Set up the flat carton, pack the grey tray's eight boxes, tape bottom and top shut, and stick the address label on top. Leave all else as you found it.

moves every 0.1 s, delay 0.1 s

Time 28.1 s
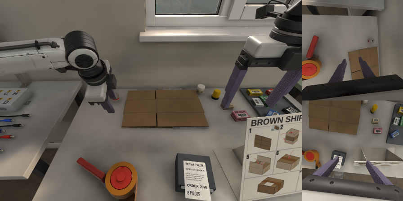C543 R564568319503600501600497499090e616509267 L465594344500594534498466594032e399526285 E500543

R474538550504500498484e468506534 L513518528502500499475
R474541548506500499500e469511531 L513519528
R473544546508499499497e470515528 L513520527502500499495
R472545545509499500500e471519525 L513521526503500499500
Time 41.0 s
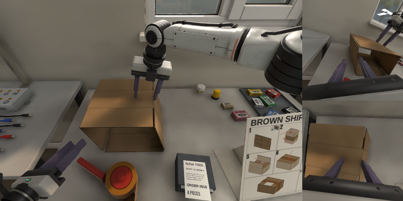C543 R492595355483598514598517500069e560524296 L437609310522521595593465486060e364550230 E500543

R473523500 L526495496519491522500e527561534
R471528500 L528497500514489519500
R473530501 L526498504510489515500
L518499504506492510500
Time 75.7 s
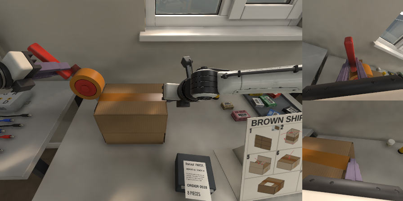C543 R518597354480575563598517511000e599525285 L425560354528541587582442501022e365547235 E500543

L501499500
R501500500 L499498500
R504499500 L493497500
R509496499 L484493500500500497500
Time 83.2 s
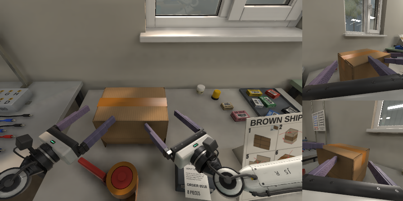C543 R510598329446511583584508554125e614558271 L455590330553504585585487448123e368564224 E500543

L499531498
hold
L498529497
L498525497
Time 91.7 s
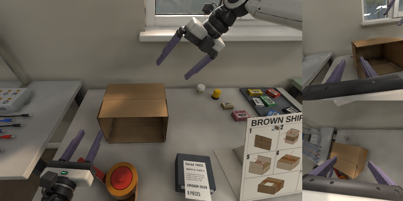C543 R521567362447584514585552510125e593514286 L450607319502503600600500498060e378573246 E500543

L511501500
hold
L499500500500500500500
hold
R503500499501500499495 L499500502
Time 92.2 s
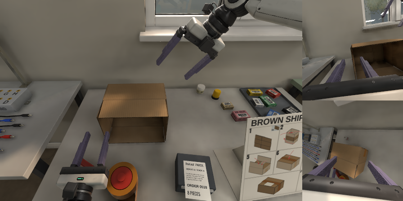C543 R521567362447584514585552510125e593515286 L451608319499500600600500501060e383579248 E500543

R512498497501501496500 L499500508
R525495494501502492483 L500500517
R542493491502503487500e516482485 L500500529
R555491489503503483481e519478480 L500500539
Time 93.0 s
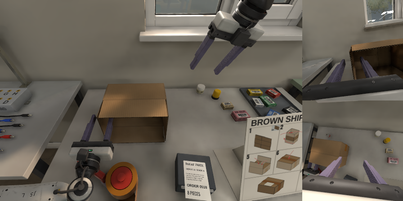C543 R558560353485596524599515504084e606502272 L451607348499499600600500501060e387577258 E500543

R541492490501503487500e509491486 L500500529
R526495494501502491500 L499500517499500500460
R512498497 L500501507499500500460
L500501501500500500460
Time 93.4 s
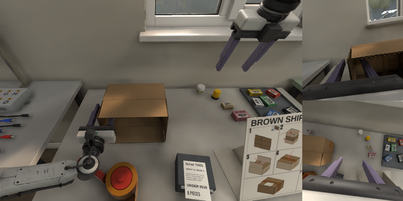C543 R571558350499596527600501501080e609499268 L451607357499500600600500501060e389576262 E500543

hold
R500500500
L500500500500500500460
hold
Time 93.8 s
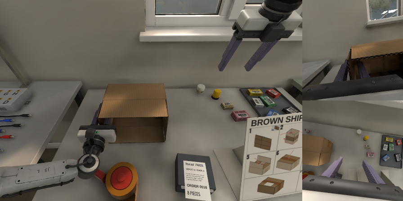C543 R571558350499597526600500501080e609499268 L451608357499500600600500501020e389576262 E500543

hold
hold
hold
L500500499
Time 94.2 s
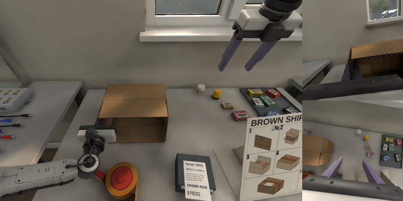C543 R571558350499597526600500501080e609499268 L451608357499500600600500501003e389576262 E500543

hold
hold
L500495500499500500500
L501489501497500500500
L504482503491500500500
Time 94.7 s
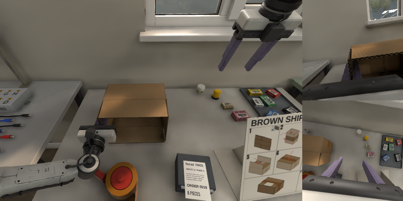C543 R571558350499597526600500501080e609499268 L451606357498501600600500502003e388575262 E500543

R500500500 L507478503484500499500e492477511
L509478504479500498500e494472515
L511482504477500498500e500473518
L512489504475500498500e506474521
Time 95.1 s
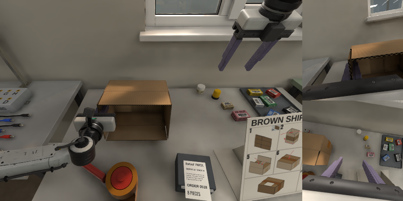C543 R571558350499597526600500501080e609499268 L454597359498532595600501502003e386564268 E500543

L513495504474500498500
L512499504474500498500
L512503504474500498500
L512507504474499499500
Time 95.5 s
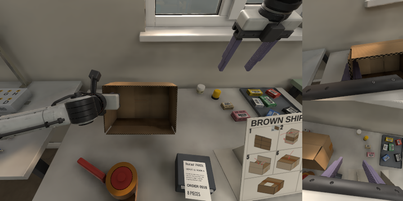C543 R571558350499597526600500501080e609499268 L459596360499563578600501501003e392553278 E500543

L513509504473499499500
L513513504474499498500
L512516503474499498500
R500500500 L512520503474500498500
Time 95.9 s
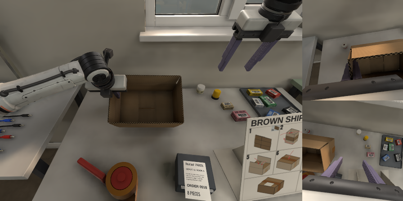C543 R571558350499597526600500501080e609499268 L464601362498589546600501501003e407548289 E500543

L512521503476500498500
L510521502479499499500
L507519502483499499500
L505519501488499499500
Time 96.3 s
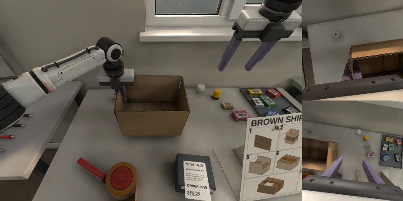C543 R571558350499597526600500501080e609499268 L470611363500600508600500501003e428547295 E500543

L503521501492499500500
L501518501496500500500
L500513500
L499507500
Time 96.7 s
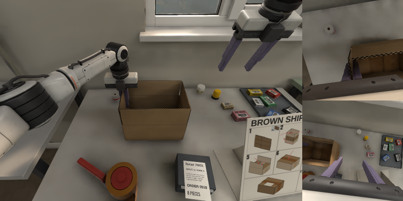C543 R571558350499597526600500501080e609499268 L471618363500600500600500501003e437548296 E500543

hold
hold
L500500500500500500537
hold
hold
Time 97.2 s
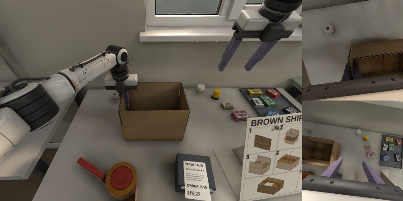C543 R571558350499597526600501501080e609499268 L471619363500600500600500501003e437549296 E500543

hold
hold
hold
hold
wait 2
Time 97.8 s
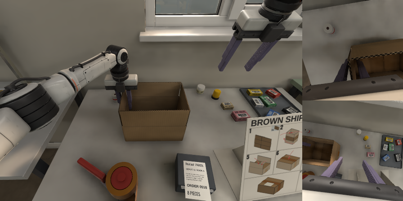C543 R571558350499597526600501501080e609499268 L471619363500600500600500501040e437549296 E500543

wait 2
L500496500
L500490500
L500478501
L500465500
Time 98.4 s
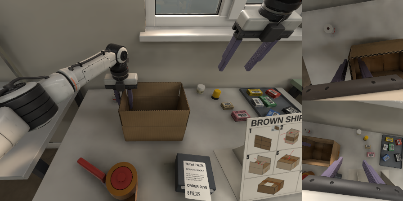C543 R571558350499597526600500501080e609499268 L471614363500600500600500501040e436546296 E500543

L499453498
L497444496500500500503
Re500501500 L490443486e478475499
L482448473499500500506e461481495
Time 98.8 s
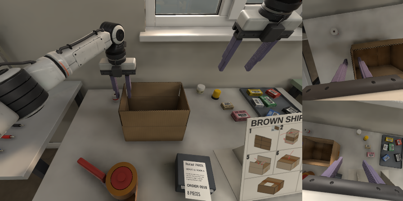C543 R571558350499597526600501501080e609499268 L469591361500600501600500501040e430536297 E500543

Re500500500 L473456462e449485489
L468462454499500500506e441479481
L466468449e442471475
L465472446e445467468
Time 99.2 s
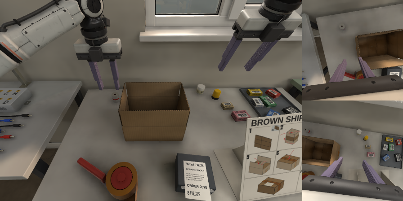C543 R571558350499597526600501501080e609499268 L458575345500600502600500501049e406527289 E500543

L464475445e449469462
L463477445e454476459
L464481445
L465484447
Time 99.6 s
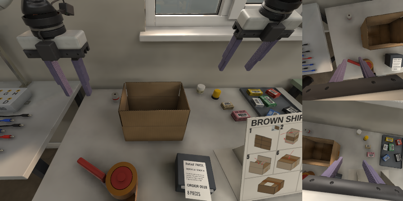C543 R571558350499597526600501501080e609499268 L440563318500600502600500501049e384517271 E500543

L472488457
L481493470
L490497484
L496499494
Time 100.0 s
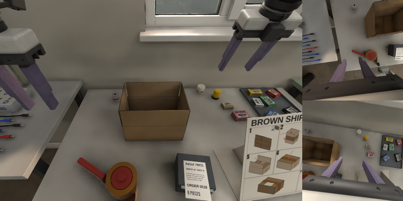C543 R571558350499597526600501501080e609499268 L431559305500600501600500501049e375519260 E500543

hold
hold
hold
B495500497
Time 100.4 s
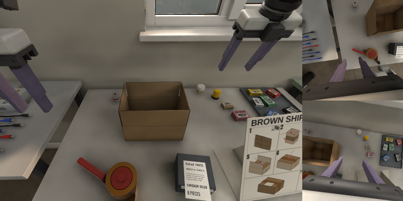C543 R571558350499597526600501501080e609499268 L430559304500600500600500501049e375519260 E500543

B485500491
B472500484
B459501478
L501499498 B449501473
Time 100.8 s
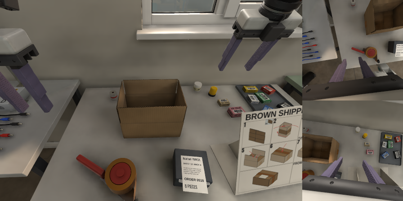C543 R571558350499597526600500501080e610499263 L430559304500600499600500501049e376519259 E500543

R501499498 B443502469
B439502466
L500500500 B439502466
B442502468
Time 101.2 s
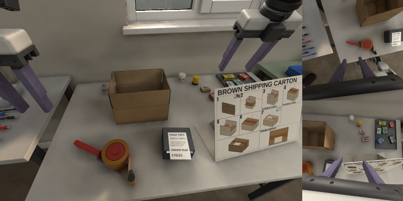C543 R571558350499596526600501501080e609499268 L430559304500600500600500501049e376519261 E500543

B448502471
B457501476
B468500482
R499501502 B480500489
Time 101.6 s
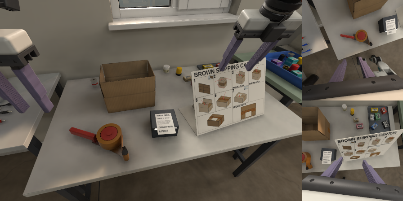C543 R571558350499596527600501501080e610499266 L430559304500600500600500501049e376519260 E500543

L499501502 B493500494
B508500489
B523500476
L502501503 B536499460
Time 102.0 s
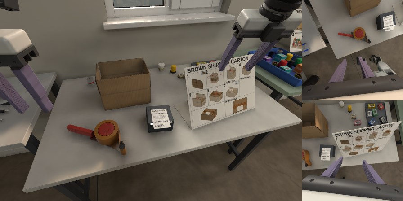C543 R571557350499596527600500501080e610499268 L430559304500600500600500501049e376519261 E500543

R502502502 B546498446
R502501501 B554497437
R502501500 L501500501 B558496432
B558496432
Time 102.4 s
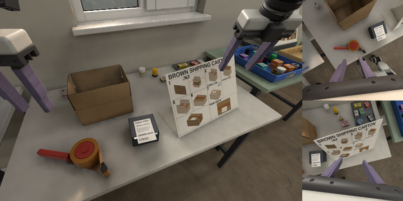C543 R571558350499596526600500501080e612499268 L431559304500600500600500501049e377519268 E500543

B554496436
B546497445
B536498457
R499498499 B524499472
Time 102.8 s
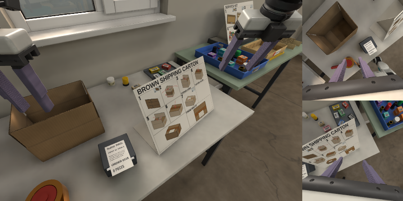C543 R571558349499597526600501501080e610499267 L431559304500600499600500501049e376519264 E500543

R498498499 L499499498 B510500488
R498499499 L498499497 B501500502
B499500514
B501500524
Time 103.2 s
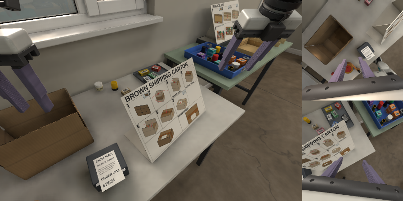C543 R571558350499596526600501501080e609499268 L430559304500600500600500501049e375519261 E500543

R499501502 B503500533
L499501501 B503500541
B504501549
R499499499 B504501557
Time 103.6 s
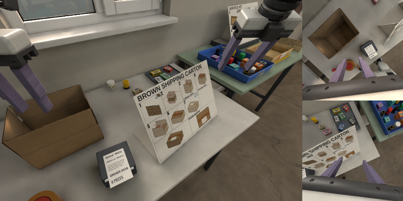C543 R570558350499597526600501501080e609499268 L430559304500600500600500501049e375519260 E500543

B505500564
B505500570
R500500500 L500500499 B505500574
L499500499500499500500 B504500576
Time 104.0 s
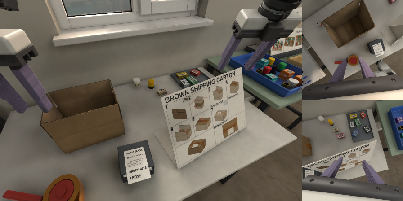C543 R570558350499597526600501501080e607499271 L430559304500600500600500501049e374519257 E500543

R499500500 B505500578
B505501579
B505501579
B505500576
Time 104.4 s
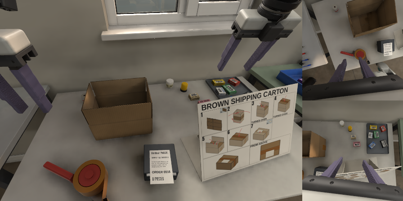C543 R570558350499597526600501501080e607499272 L430559304500600500600500502049e373519256 E500543

B505500573
B504500568
B504500563
B504500556
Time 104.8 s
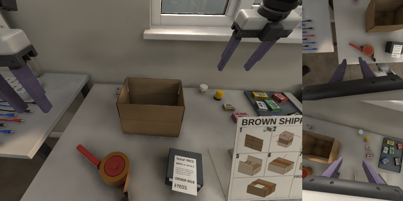C543 R570558350499597526600500501080e607499271 L430559304500600500600500502049e374519257 E500543

L501500500 B503501549
R501500500 B502501541
B502500532
B502500522
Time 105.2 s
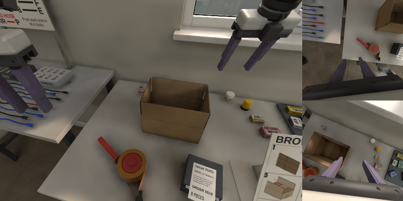C543 R570558350500597526600500501080e609499268 L430559304500600500600500502049e376519260 E500543

R502500500 B501500511
R502500499 L501500501500501501500
hold
R501500500 L501500500500500500500
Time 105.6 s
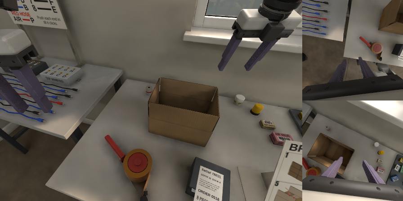C543 R571558350499597526600500501080e609499268 L430559304500600500600500501049e376519261 E500543

hold
hold
hold
hold
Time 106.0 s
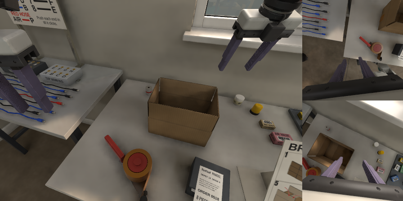C543 R571558350499597526600501501080e609499268 L430559304500600500600500501049e375519261 E500543

E494500
E471498
E439496
E408493
E390492
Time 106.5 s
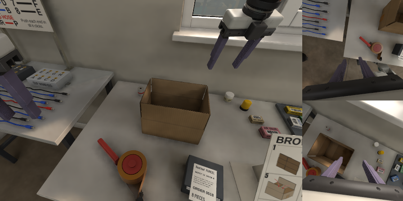C542 R543558362494597525598501522080e598500290 L415560288500600500597500522049e371520233 E488542

E390491
E410493
E444496
hold
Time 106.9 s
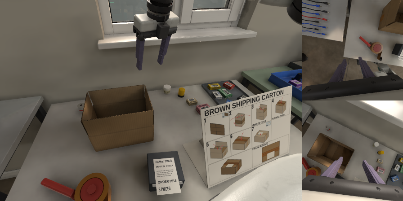C541 R488559367485597521582500557080e566501321 L397561250500600500582500558049e377520183 E466540

hold
hold
hold
hold
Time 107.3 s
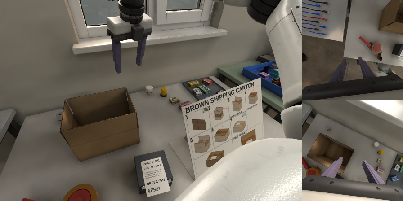C540 R479559366483597520578500562080e560501325 L396561244500600500578500562049e379520176 E462540

hold
R510500505500505500500
R522502510500512500497
R536508517499520500500
R547514522498527499500e522506498
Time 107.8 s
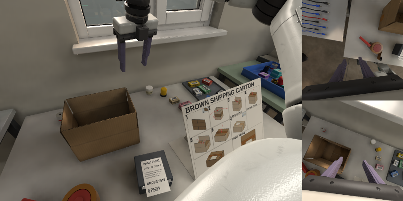C540 R491561372488597522591501542077e565502325 L396561244500600500578500562049e379520176 E462540

R552522524498530499496e524511499
R552528524499531499497e523519502
R550535522499532499500
R548537522499532499500e517524503
